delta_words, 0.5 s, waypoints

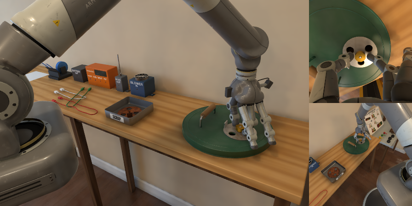R 264 447 683, 0 100 0, 24 0 -97, 36, tips 0 -31 176, 30 118 162, 0 29 178, -30 118 162. Camera 1379, -3 44 90, 100 8 0

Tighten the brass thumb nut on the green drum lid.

R right 0 ccw 65 open 1t500500500i500506495m500500500r500506494
